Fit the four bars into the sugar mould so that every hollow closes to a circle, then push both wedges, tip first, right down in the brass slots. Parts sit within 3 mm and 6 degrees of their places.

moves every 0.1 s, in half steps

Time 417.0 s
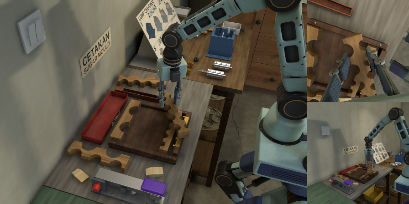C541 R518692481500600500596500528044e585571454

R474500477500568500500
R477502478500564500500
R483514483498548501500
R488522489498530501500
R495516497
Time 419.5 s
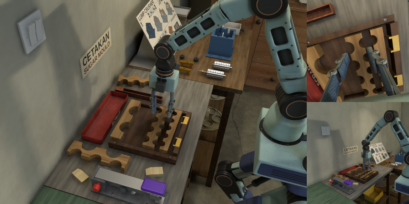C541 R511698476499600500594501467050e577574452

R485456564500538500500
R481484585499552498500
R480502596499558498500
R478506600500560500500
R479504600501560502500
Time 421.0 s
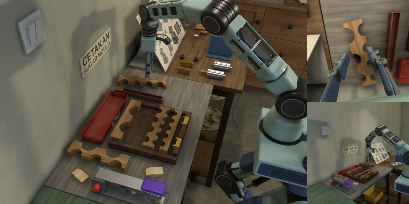C541 R497698540500600499491499400050e552600477

hold
hold
R500516500
R500532500
R500540500
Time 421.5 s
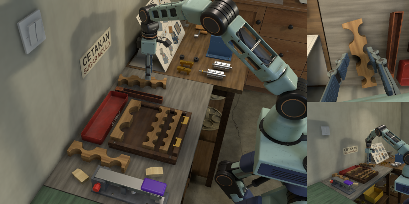C541 R497701540500600500492500400050e551601477

R498538501
R500534500
R500528500
R500516500
R500504500500500500480
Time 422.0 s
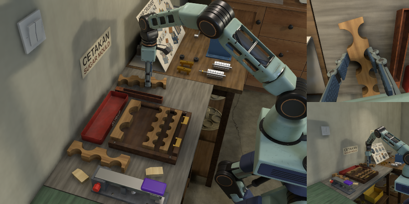C541 R497709540500600500492500400050e549604478

hold
hold
R500500500
hold
hold
R500496500
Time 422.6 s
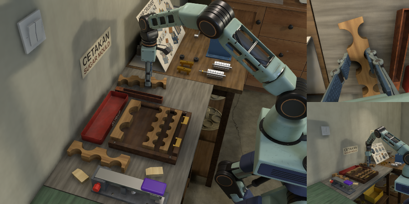C541 R497709540500600500492500400040e549604478

R500472500
R500442497
R500418484501492502500
R499416467500482500500
R498446434502462499500
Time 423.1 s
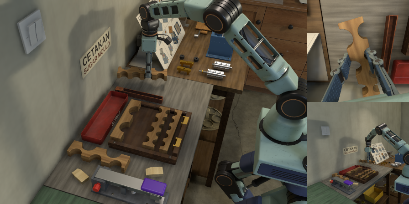C541 R497696537499600500496500400040e554597474

R494482404500446500500
R494498391499438498500
R497500392499436498500
R495500390499436498500
R494500389500438500500
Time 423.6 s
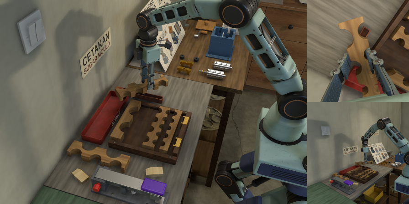C541 R496692508500600501553501415040e561585460

R494500389500438500500
R497500392497438500500
R497500392497438500500
R496502397499442498500
R498512424499456498500
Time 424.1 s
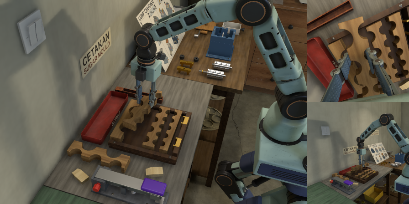C541 R495692478500600501591501459040e568579451

R499522457499476498500
R497516484498490501500
R499506496
hold
hold
